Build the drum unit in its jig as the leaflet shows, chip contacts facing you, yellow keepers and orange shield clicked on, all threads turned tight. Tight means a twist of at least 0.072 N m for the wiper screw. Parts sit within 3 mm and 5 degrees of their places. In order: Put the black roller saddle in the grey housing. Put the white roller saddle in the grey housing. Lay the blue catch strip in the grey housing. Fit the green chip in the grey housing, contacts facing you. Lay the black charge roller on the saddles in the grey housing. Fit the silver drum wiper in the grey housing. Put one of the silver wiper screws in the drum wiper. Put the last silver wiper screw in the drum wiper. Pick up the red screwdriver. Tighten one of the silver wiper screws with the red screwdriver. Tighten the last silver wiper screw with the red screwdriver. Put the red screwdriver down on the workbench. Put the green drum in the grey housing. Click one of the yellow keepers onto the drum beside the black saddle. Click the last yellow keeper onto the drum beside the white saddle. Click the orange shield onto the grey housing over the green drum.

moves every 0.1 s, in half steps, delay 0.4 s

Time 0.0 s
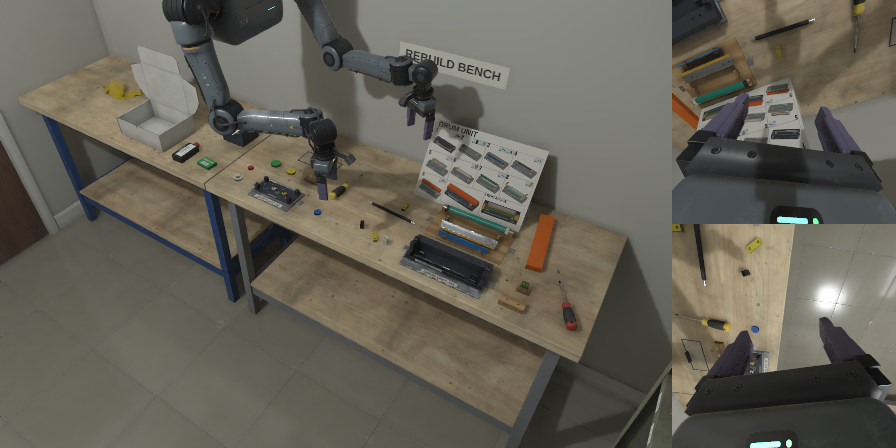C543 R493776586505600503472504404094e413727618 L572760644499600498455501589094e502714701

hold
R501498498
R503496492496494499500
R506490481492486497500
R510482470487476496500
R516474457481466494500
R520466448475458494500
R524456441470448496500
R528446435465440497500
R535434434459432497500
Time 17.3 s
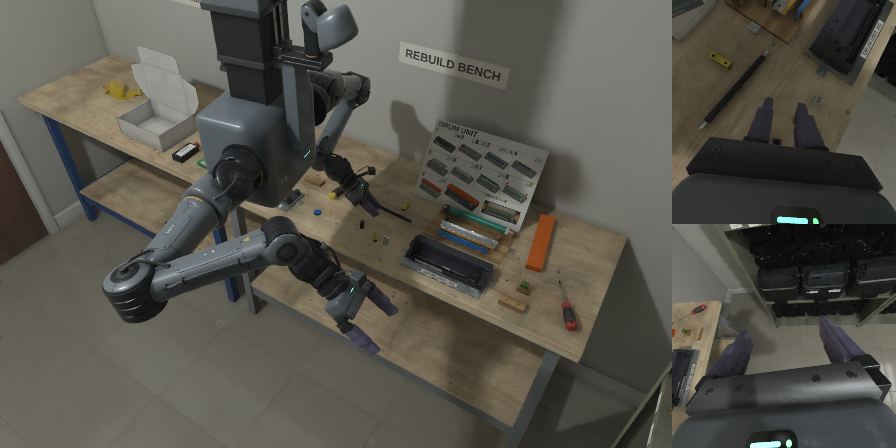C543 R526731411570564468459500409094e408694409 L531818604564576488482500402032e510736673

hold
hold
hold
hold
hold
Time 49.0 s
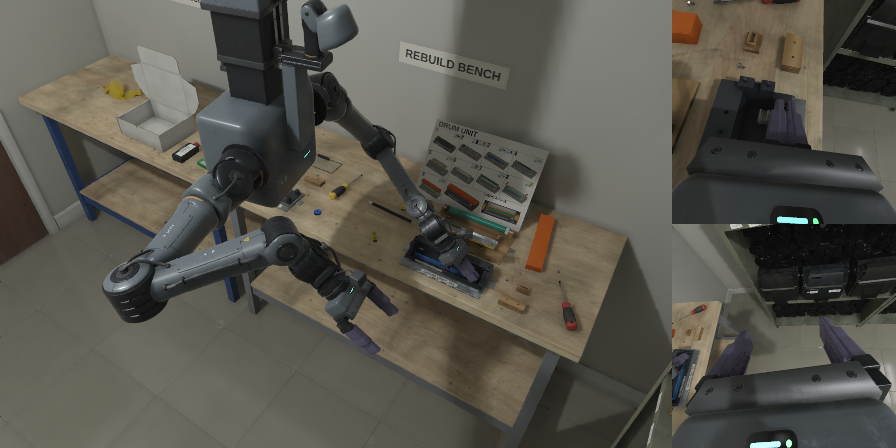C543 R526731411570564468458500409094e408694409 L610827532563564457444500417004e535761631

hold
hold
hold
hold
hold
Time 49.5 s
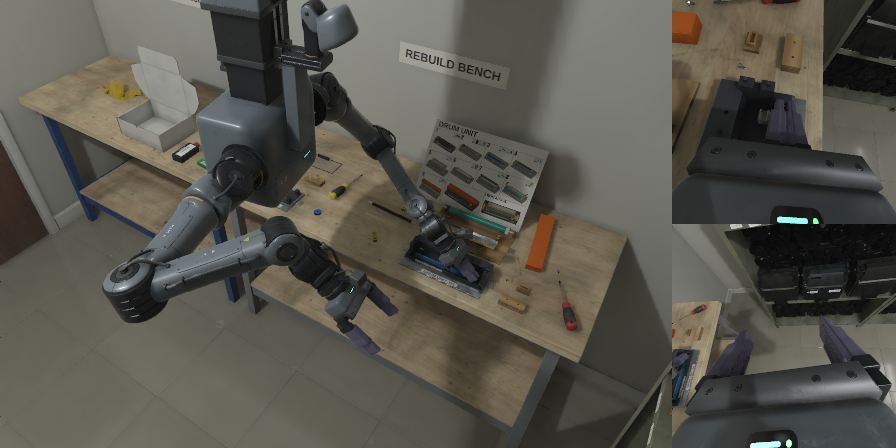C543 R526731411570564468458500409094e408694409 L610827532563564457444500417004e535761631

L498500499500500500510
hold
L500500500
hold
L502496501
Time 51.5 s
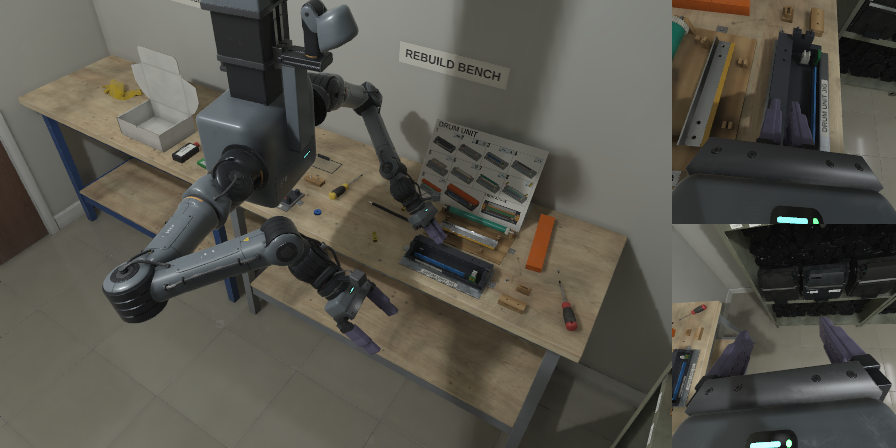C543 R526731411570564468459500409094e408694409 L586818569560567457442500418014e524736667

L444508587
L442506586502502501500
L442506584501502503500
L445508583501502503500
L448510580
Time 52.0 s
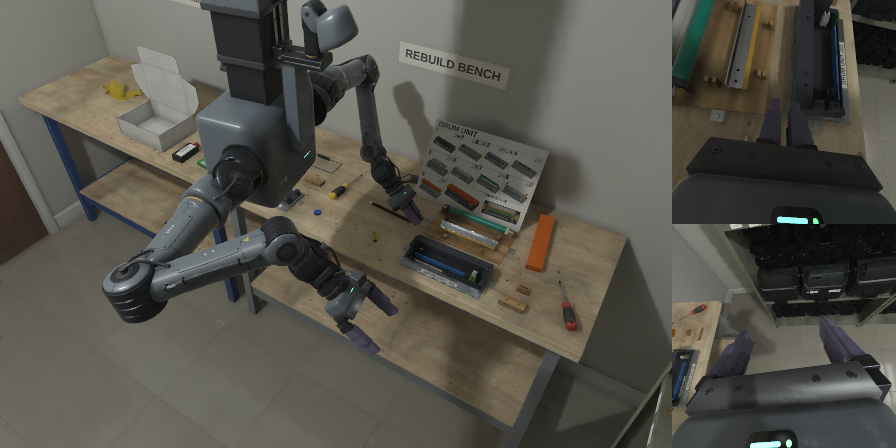C543 R526731411570564468459500409094e408694409 L570819594558569457440500420014e523716676

L455516565502502501500
L467526548
L483530526
L494528506
L500516500
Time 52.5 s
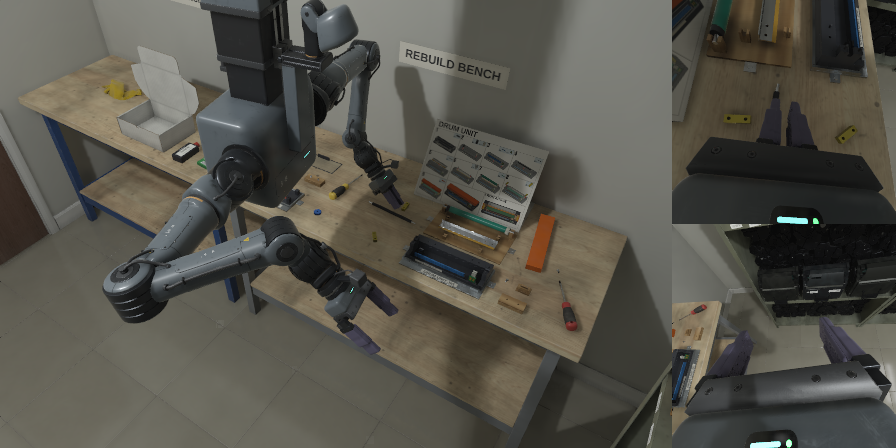C543 R526731412570564468459500409094e408694409 L555821618556570456439500421014e524704678

hold
hold
hold
hold
L500500500500500500510
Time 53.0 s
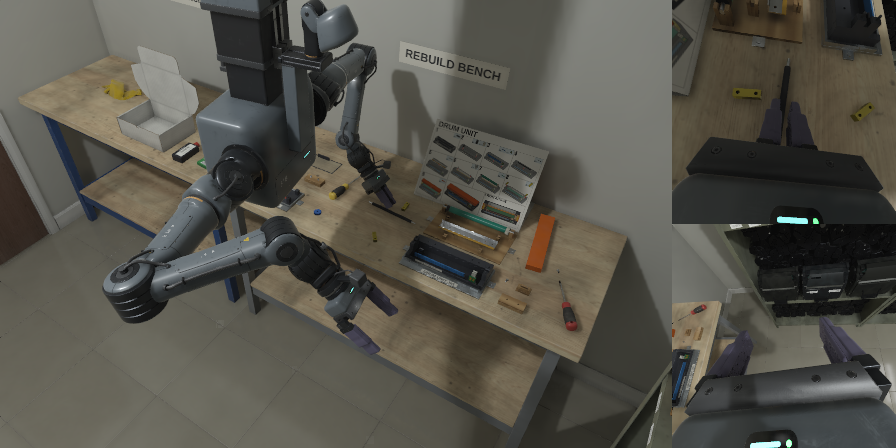C543 R526731411570564468458500409094e408695409 L550827624556571456438500421014e521708678

hold
hold
hold
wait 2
L503506497
L511520491
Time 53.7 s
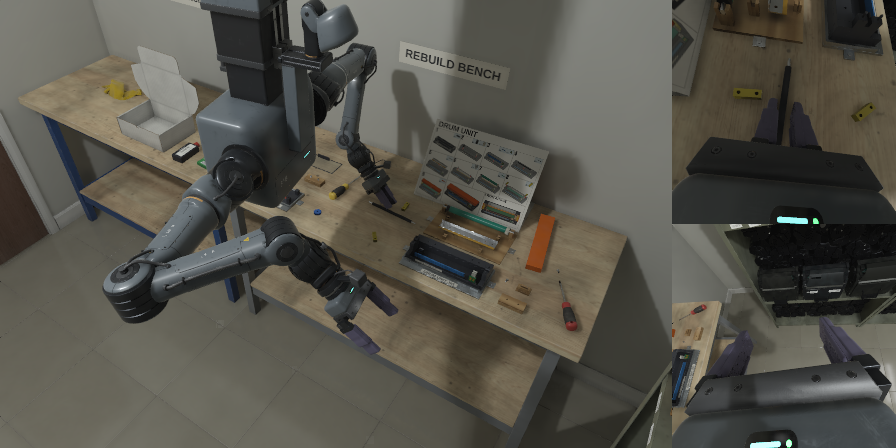C543 R526731411570564468458500409094e408695409 L551827624556571456438500421024e521708678

L514530490
L508530494
L503520499
L499510502
hold
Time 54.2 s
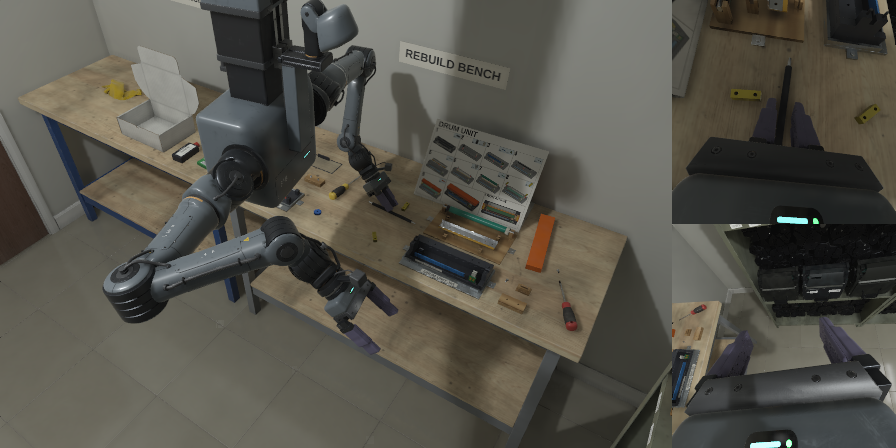C543 R526731412570564468458500409094e408695409 L552830623556571456438500421024e520710678

hold
hold
L500500500500500500476
hold
hold
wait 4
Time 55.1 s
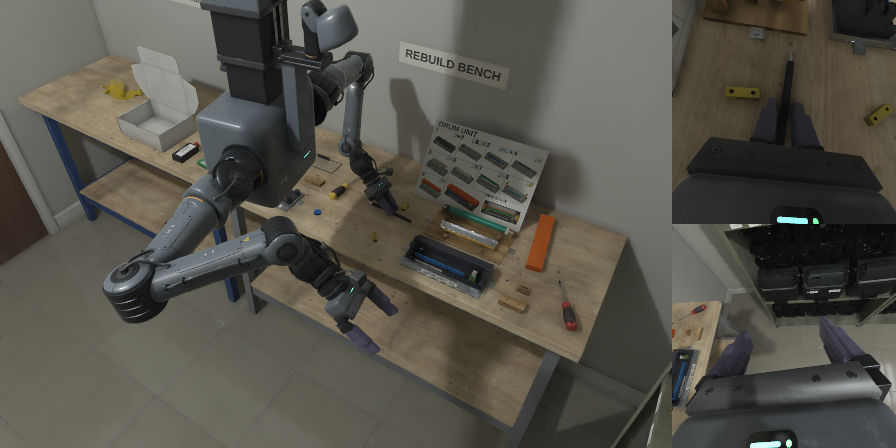C543 R526731411570564468458500409094e408695409 L553834623556571456438500421024e519714678

hold
L499490497
L499472491500498500500
L497468478500494500500
L492484461500490500500
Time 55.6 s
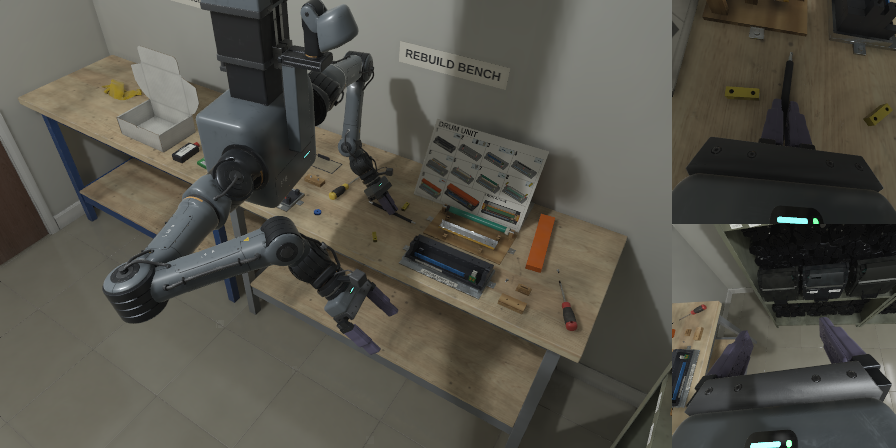C543 R526731411570564468458500409094e408695409 L553834623556571456438500421011e519714678

L489504456500490500500
L492518468500494500500
L499518485500496500500
L501508496
hold
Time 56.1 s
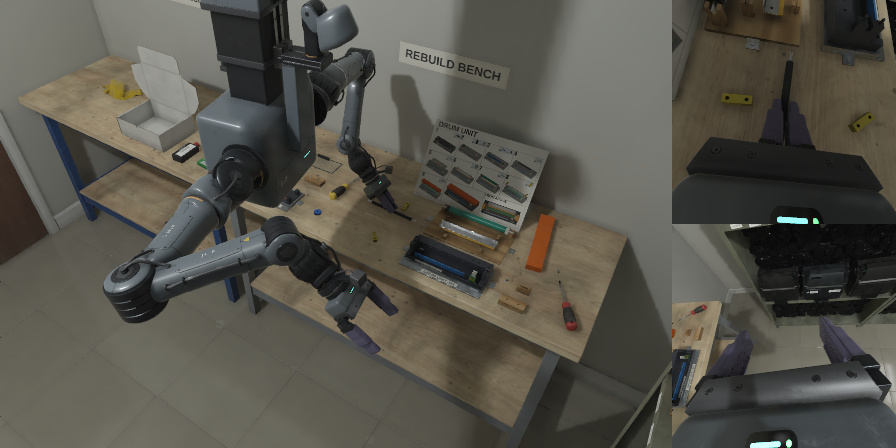C543 R526731412570564468458500409094e408695409 L552829618557571459442500419011e520713678

hold
hold
hold
L500504500
L500510500
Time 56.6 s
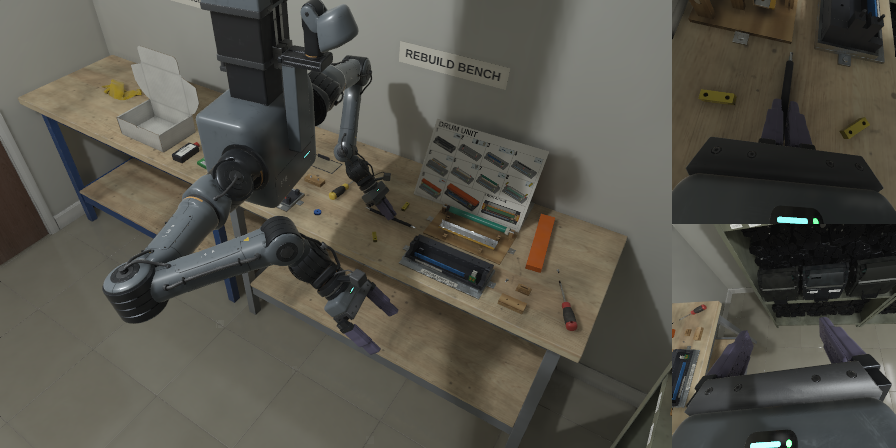C543 R526731411570564468458500409094e408695409 L551832614559571461445500417011e517718678

L500512500
L500510500
L500506500
L500500500
hold
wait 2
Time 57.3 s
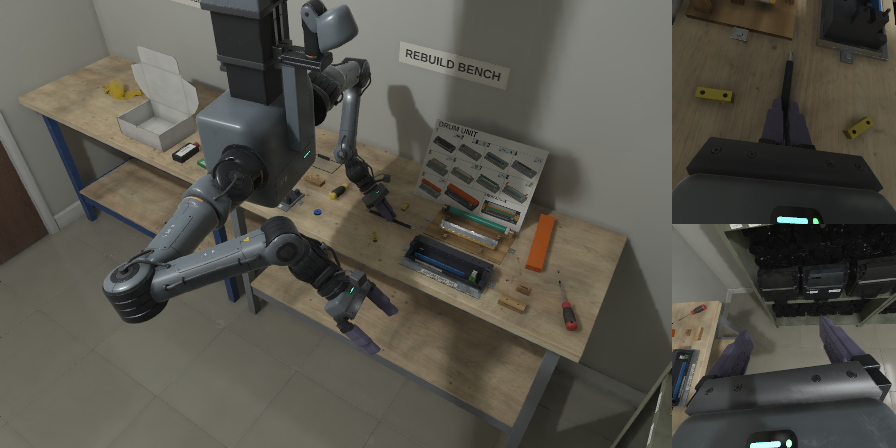C543 R526731412570564468459500409094e408694409 L551834614559571461445500417011e516720678

hold
hold
L500500500500500500514
hold
hold
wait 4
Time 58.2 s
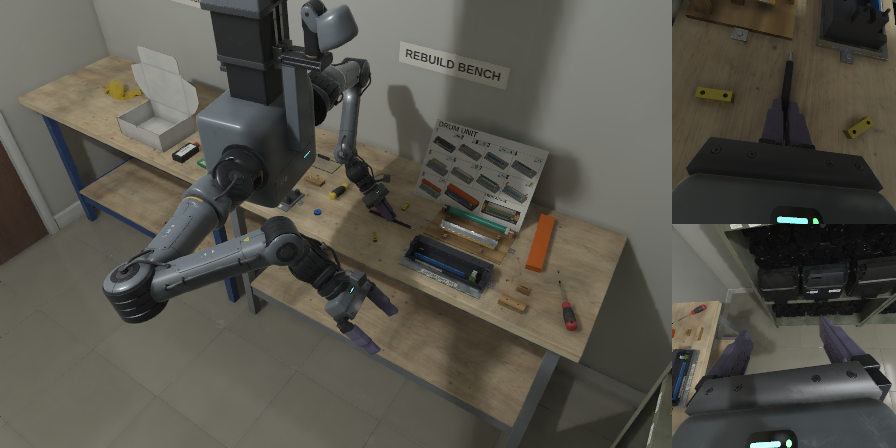C543 R526731411570564468458500409094e408695409 L551834614559571461445500417011e516720678

L499488502
L497466501
L494464504
L489478507
L489492507
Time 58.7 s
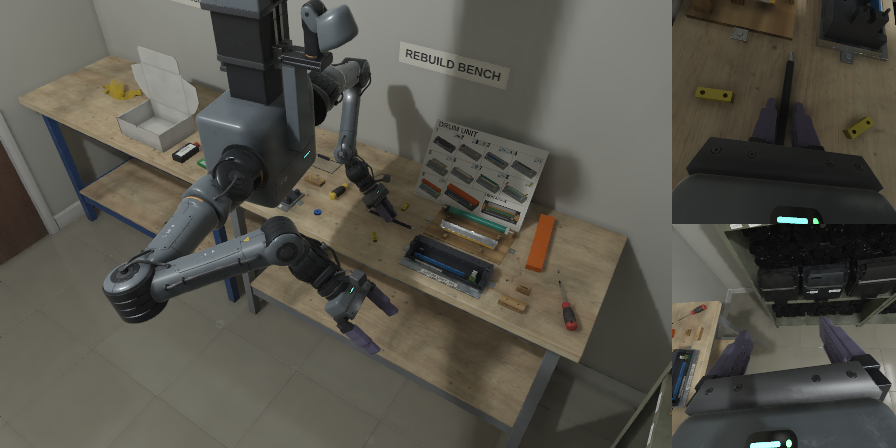C543 R526731411570564468458500409094e408695409 L551834614559571461445500417025e517719678

L494498504
hold
hold
hold
L508514494
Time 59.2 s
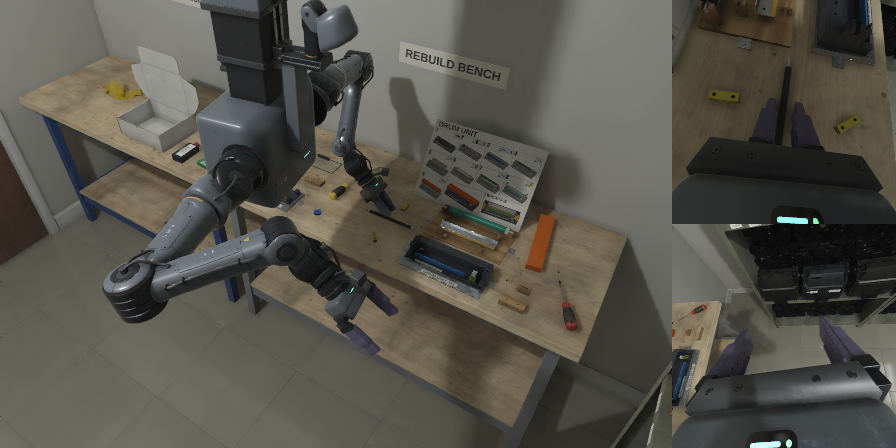C543 R526731411570564468458500409094e408695409 L549827615559571461445500417025e519714678

L515528488
L509530491
L503526497
L502514501
hold
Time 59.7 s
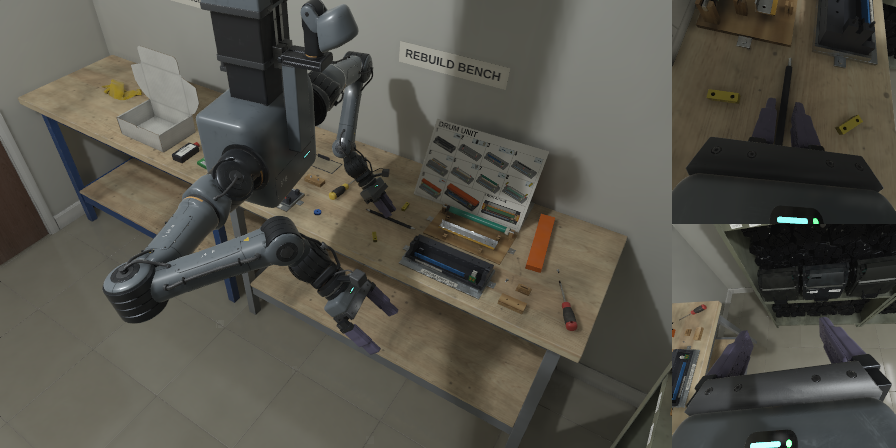C543 R526731411570564468458500409094e408695409 L550831614559571461445500417025e517717678

hold
L500500500
L500500500500500500476
hold
hold
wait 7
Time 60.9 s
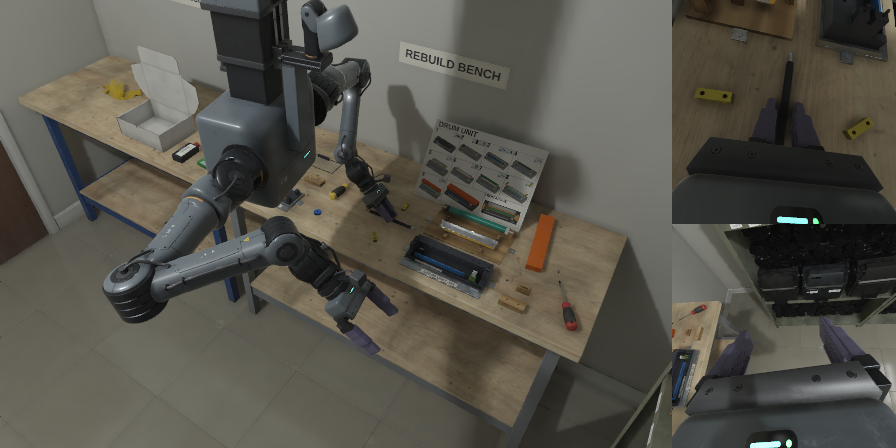C543 R526731411570564468458500409094e408695409 L551834613559571461445500417025e516720678

hold
L499494502
L499488502
L499490502
hold
hold
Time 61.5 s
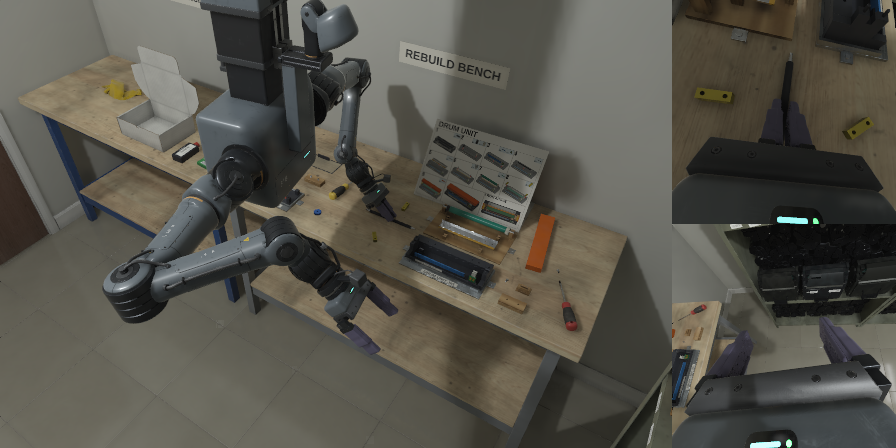C543 R526731411570564468458500409094e408695409 L551834613559571461445500417011e516720678

hold
L500504500
L500510500
L500512500
L500510500
L500500500
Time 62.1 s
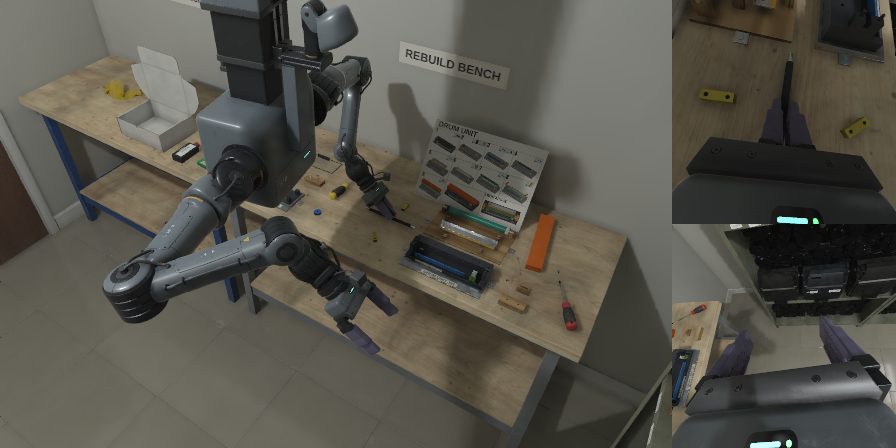C543 R526731411570564468458500409094e408695409 L550832614559571461445500417011e517718678

hold
hold
hold
hold
hold
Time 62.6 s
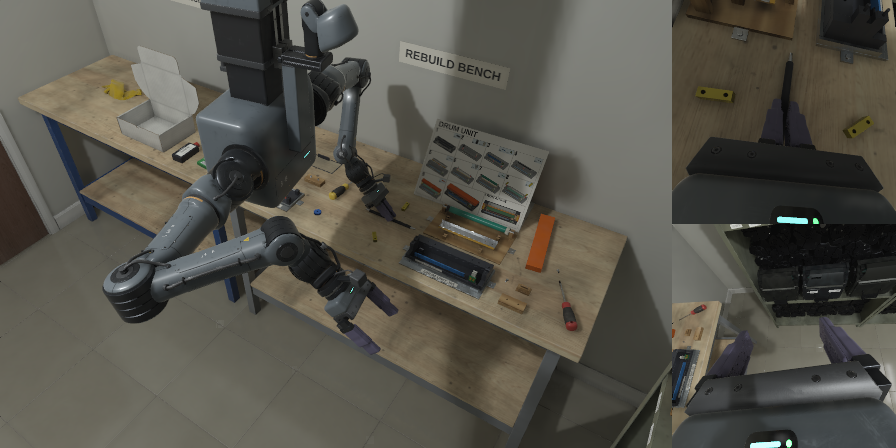C543 R526731411570564468458500409094e408695409 L550834614559571461445500417011e516720678

L500500500500500500513
hold
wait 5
L500484500
L497464501
L494466506
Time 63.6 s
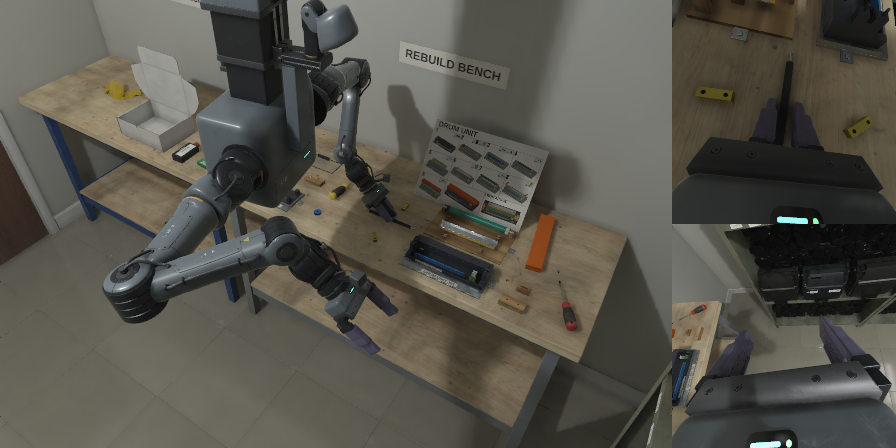C543 R526731411570564468458500409094e408695409 L550834614559571461445500417024e516720678

L489482509
L487492506
hold
hold
hold
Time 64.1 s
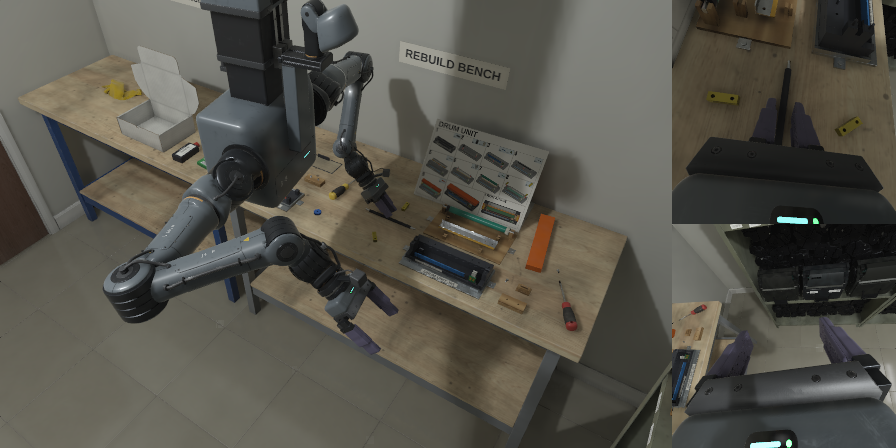C543 R526731412570564468459500409094e408695409 L550828615559571461445500417024e518715678

hold
L508514494
L516528491
L511532491
L503526497
L500514500
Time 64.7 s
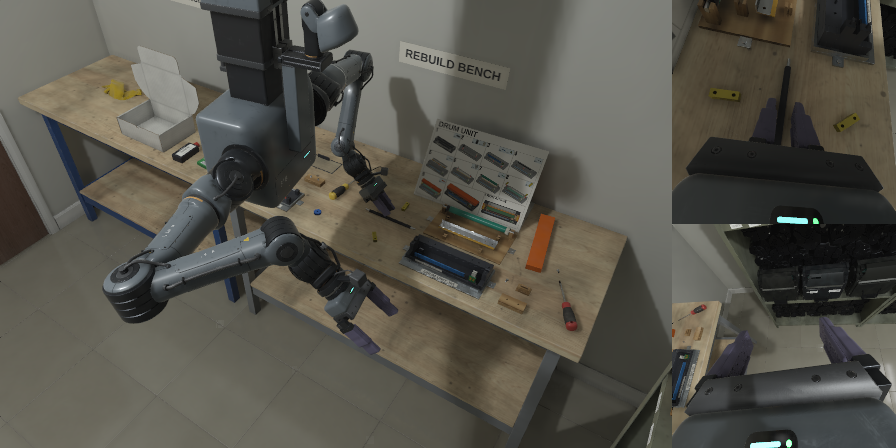C543 R526731412570564468458500409094e408695409 L548828615559571461445500417024e518714678

hold
hold
hold
L500500500499500502476
hold
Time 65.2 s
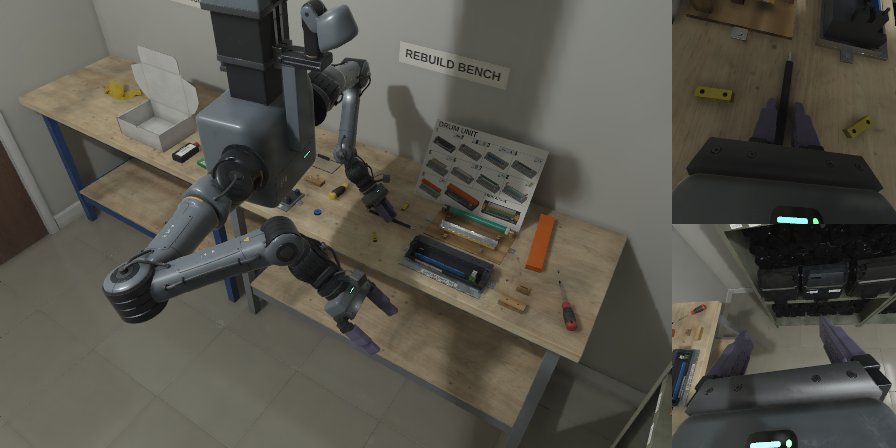C543 R526731411570564468458500409094e408695409 L550834614559570461445500417024e516720678

hold
hold
hold
hold
hold
L500494500
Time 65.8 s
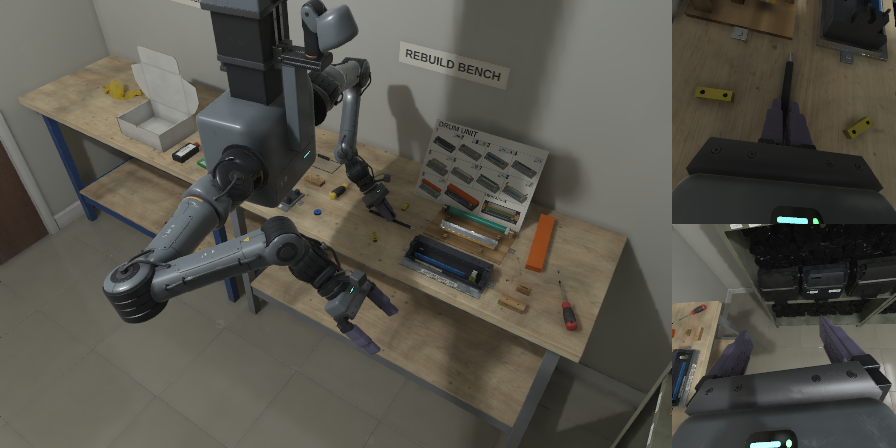C543 R526731411570564468458500409094e408695409 L551834614559571461445500417011e516720678

L500488500
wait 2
L500498500
hold
L499500502
L500506500
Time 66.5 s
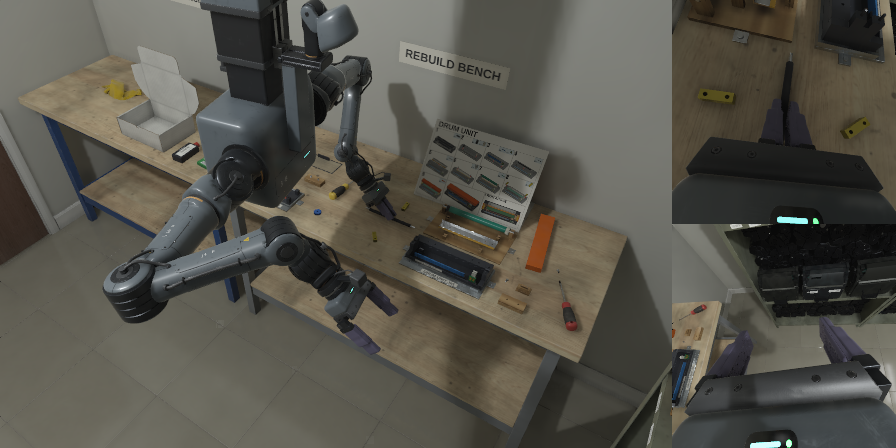C543 R526731411570564468458500409094e408695409 L551833614558571461445500417011e517718678

L500510500
L500510500
L500510500
hold
L500500500
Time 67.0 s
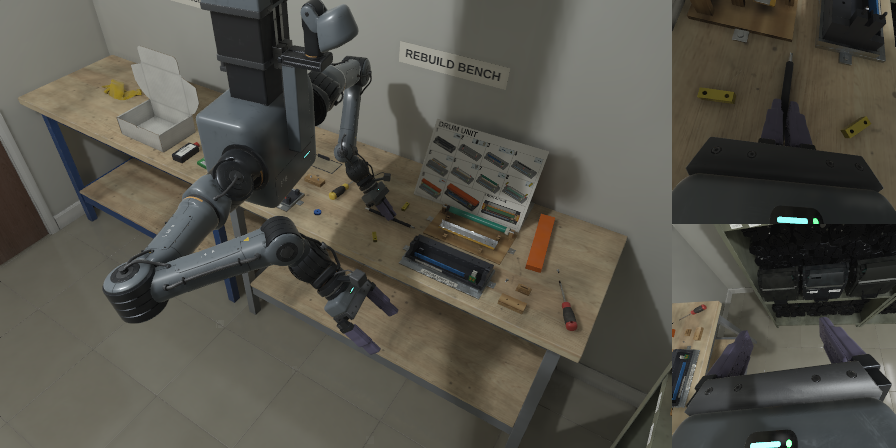C543 R526731411570564468458500409094e408695409 L550833614559571461445500417011e517719678

hold
hold
hold
hold
hold
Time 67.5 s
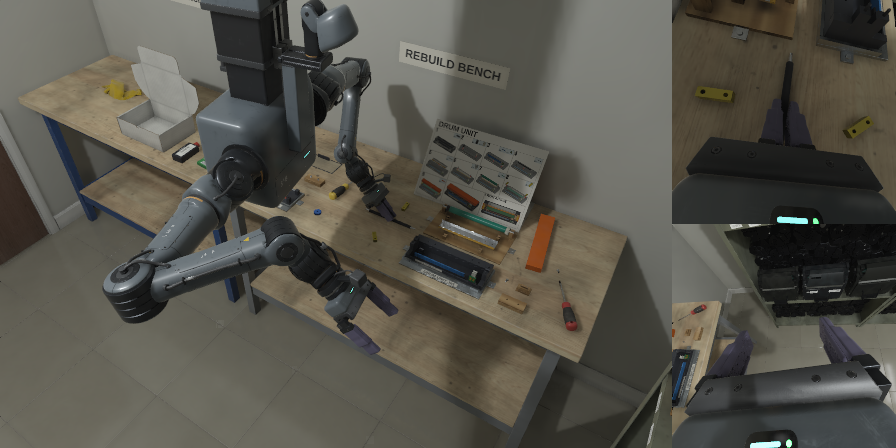C543 R526731411570564468458500409094e408695409 L550834614559571461445500417011e516720678

L500500500500500500513
hold
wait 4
L500488500
L497468501
L494464504
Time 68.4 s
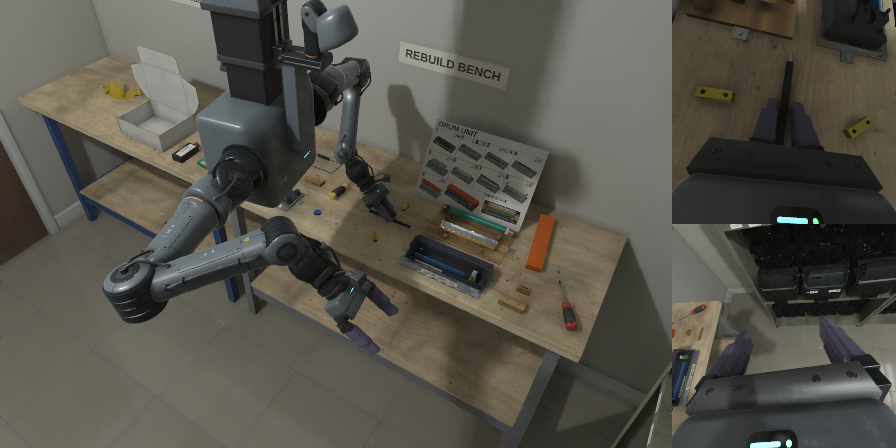C543 R526731411570564468458500409094e408695409 L550834614559571461445500417024e516720678

L489476509
L487490506
hold
L500500500
hold
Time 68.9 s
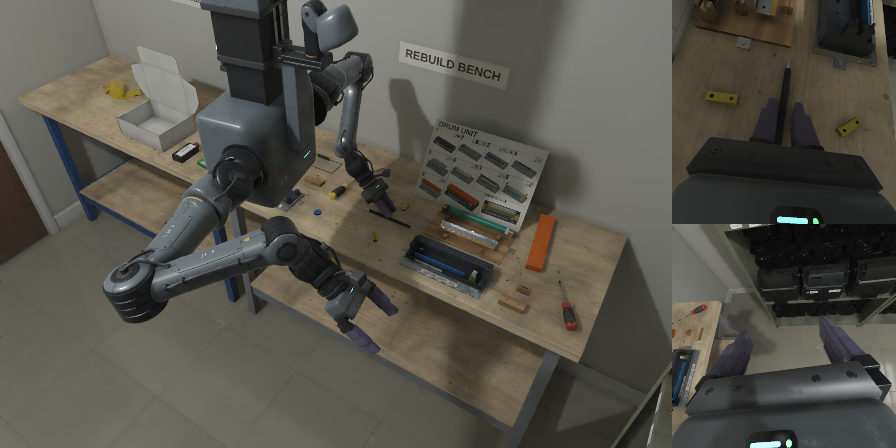C543 R526731412570564468459500409094e408695409 L549828615559571461445500417024e519714678

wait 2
L508514496
L515528492
L511530491
L503526497
L500514500
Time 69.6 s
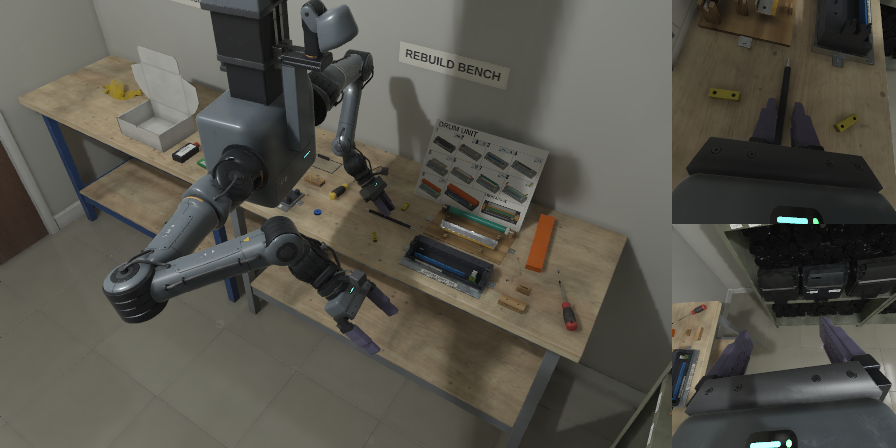C543 R526731412570564468458500409094e408695409 L549828615559571461445500417024e518715678

hold
hold
hold
L500500500500500500476
hold
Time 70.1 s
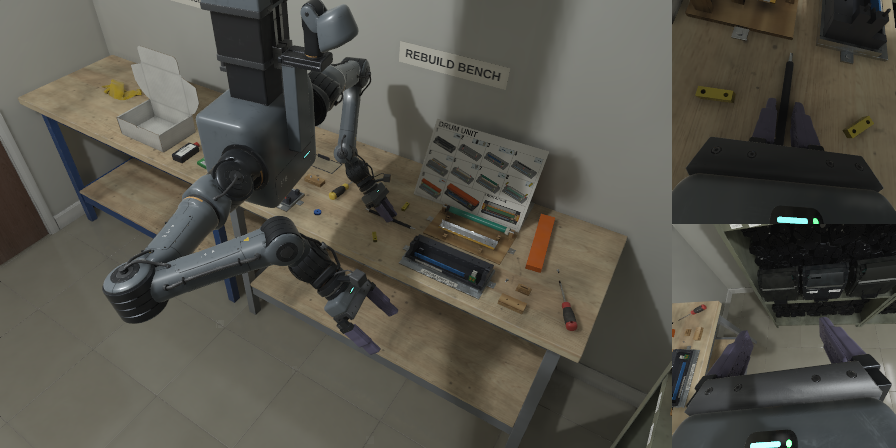C543 R526731411570564468458500409094e408695409 L550834614559571461445500417024e516720678

hold
hold
hold
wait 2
L500494500
L500488500
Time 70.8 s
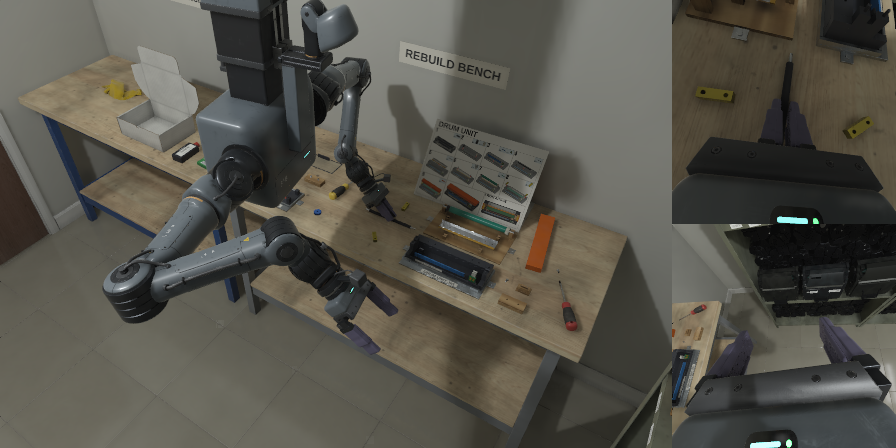C543 R526731411570564468458500409094e408695409 L551834614559571461445500417011e516720678

L500490500
hold
hold
hold
L500504500
L500508500
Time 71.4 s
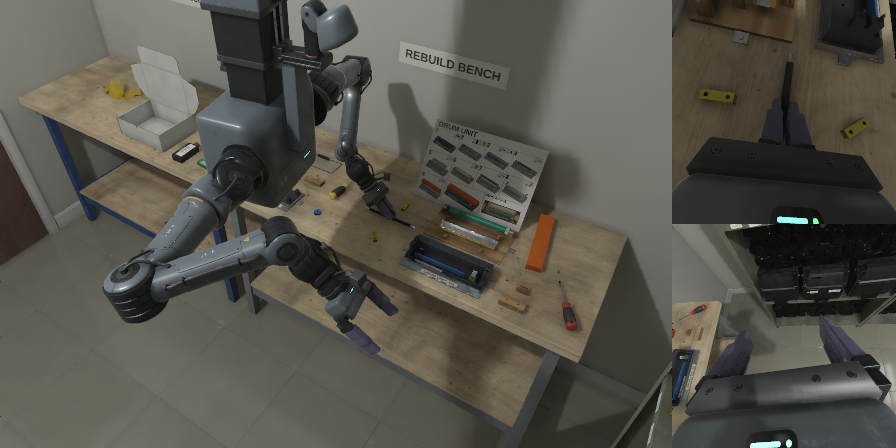C543 R526731411570564468458500409094e408695409 L550832614559571461445500417011e517718678

L500510500
L502510501
L500506500
L500500500
hold
hold
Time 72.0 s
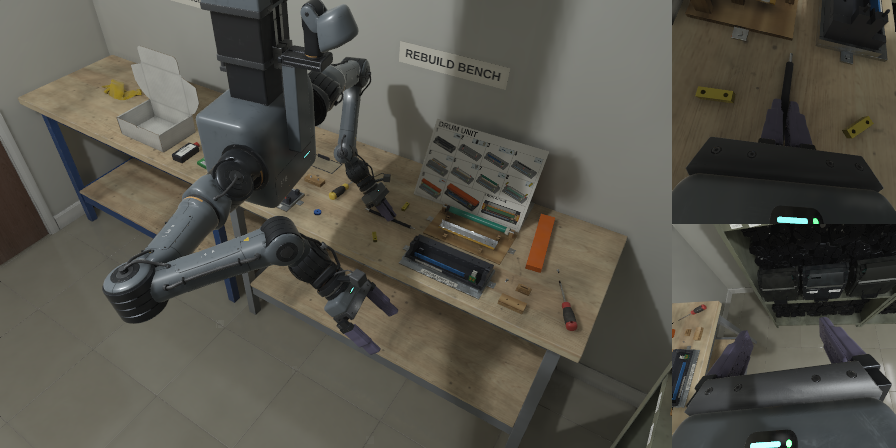C543 R526731411570564468458500409094e408695409 L550834614559571461445500417011e516720678

hold
hold
hold
L500500500500500500513
hold
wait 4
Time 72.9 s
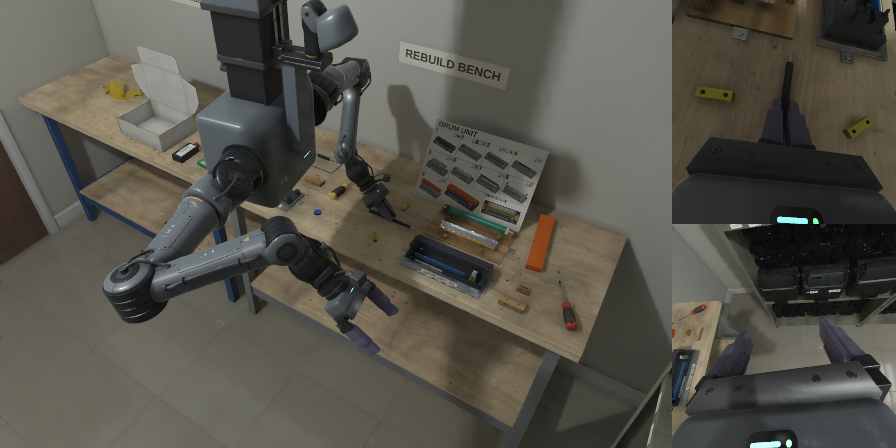C543 R526731411570564468458500409094e408695409 L550834614559571461445500417011e516720678

L500494500
L500476500
L497462503
L489470507
L487488508
L492496506
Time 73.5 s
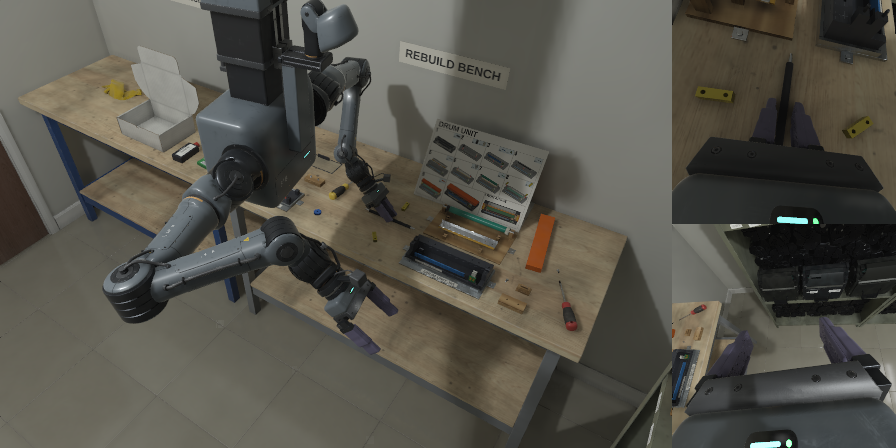C543 R526731411570564468458500409094e408695409 L550833614559571461445500417024e517718678

hold
hold
hold
hold
L508516494
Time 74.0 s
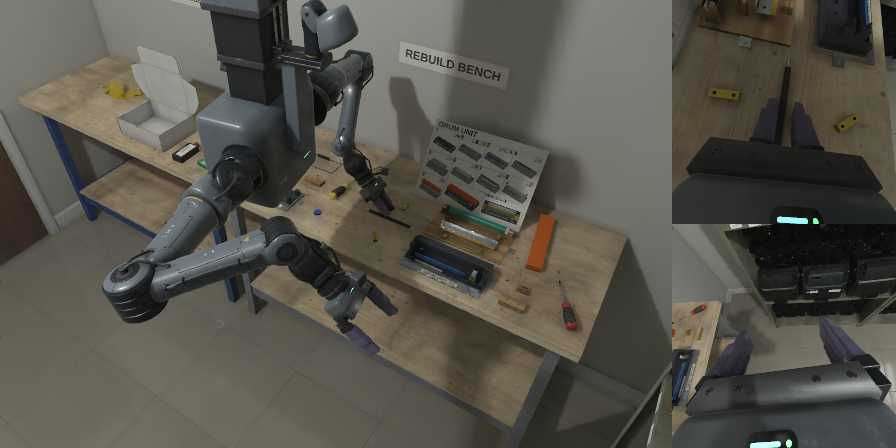C543 R526731411570564468458500409094e408695409 L548827615559571461445500417024e519713678

L514530490
L511530493
L503524499
L500514500
hold
hold
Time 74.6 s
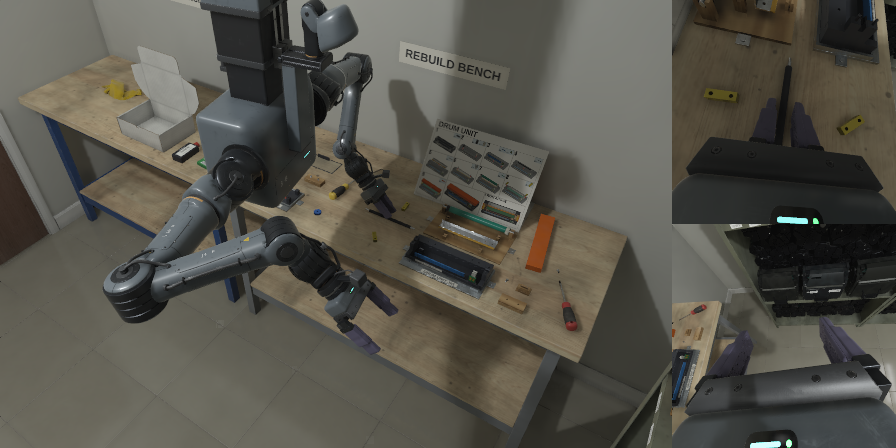C543 R526731411570564468458500409094e408695409 L550832614559571460445500417024e517718678

hold
L500500500500500500476
L500500500
hold
hold
hold
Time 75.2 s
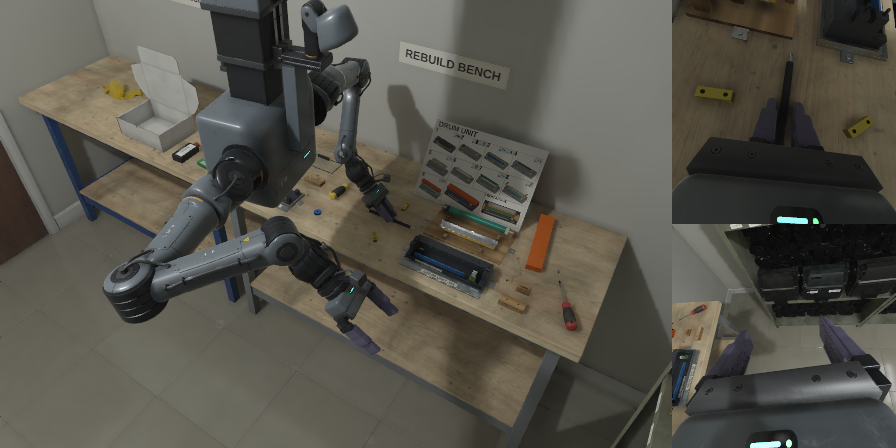C543 R526731411570564468458500409094e408695409 L550834614559571461445500417024e516720678

hold
L500498500
L500494500
L503488499
hold
hold
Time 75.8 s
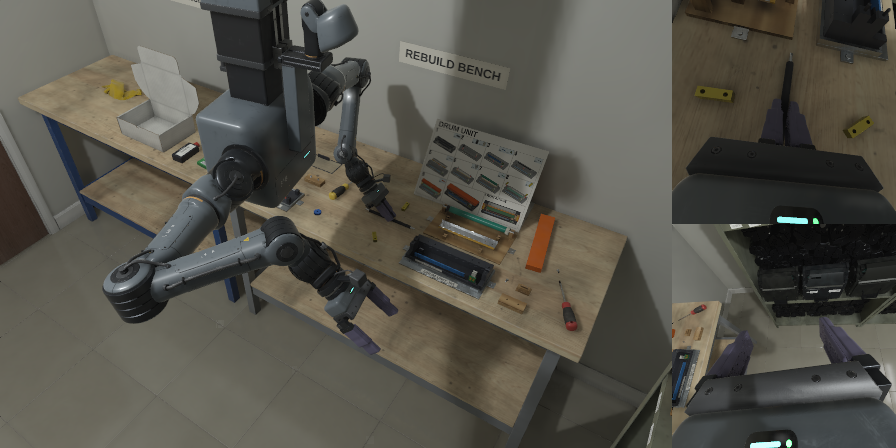C543 R526731411570564468458500409094e408695409 L550834614559571460445500417011e516720678

hold
L500502500
L500506500
L500510500
L500510500
L500508500
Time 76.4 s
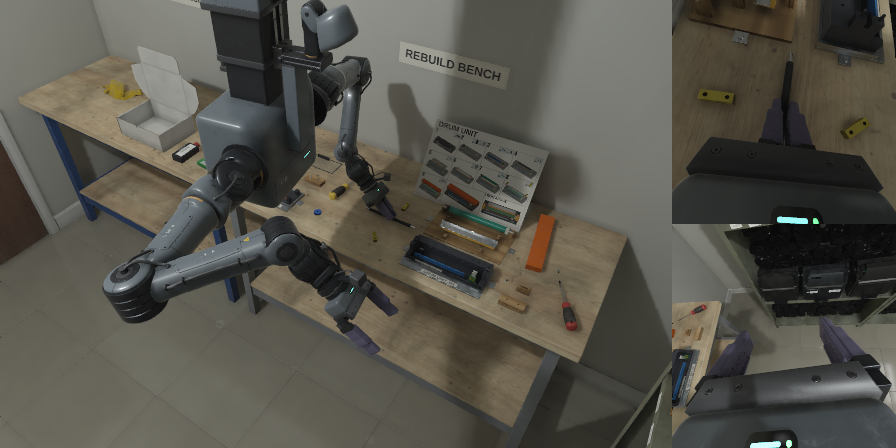C543 R526731411570564468458500409094e408695409 L551833614559571461445500417011e517719678

L500500500
hold
hold
hold
hold
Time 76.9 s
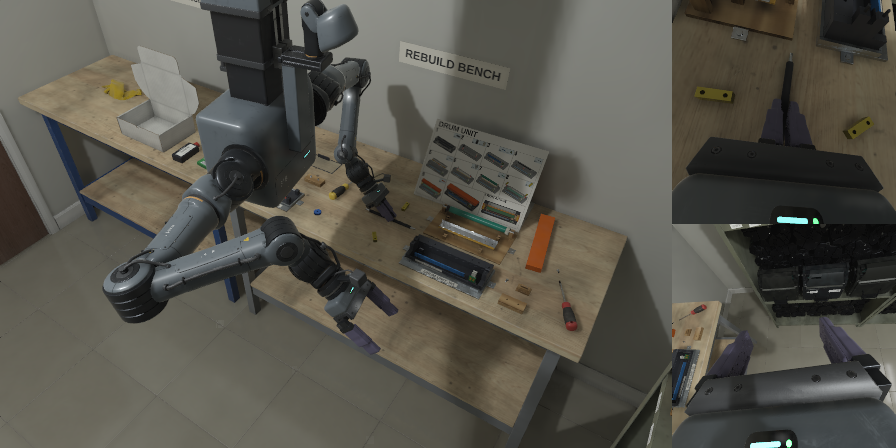C543 R526731412570564468458500409094e408694409 L551834614559570460445499417011e516720678

hold
L500500500502500501513
hold
hold
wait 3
L500496500
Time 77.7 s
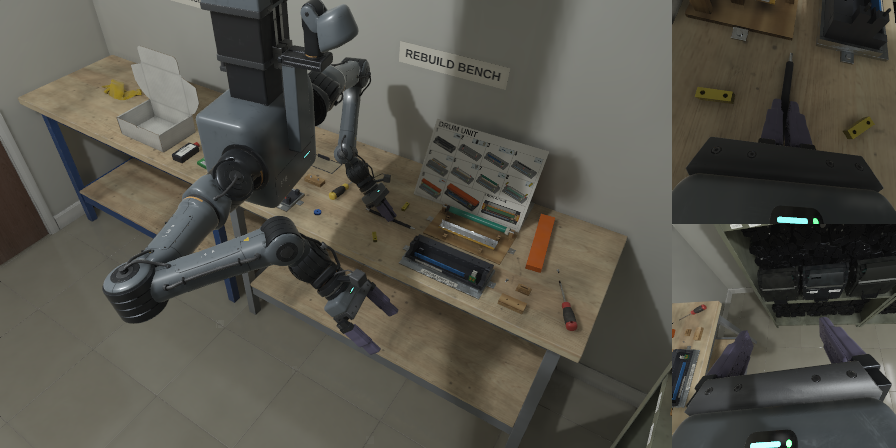C543 R526731411570564468458500409094e408695409 L551834614559571461445500417011e516720678

L497478501
L497464503498500499500
L492470506
L487482508500500500500
hold
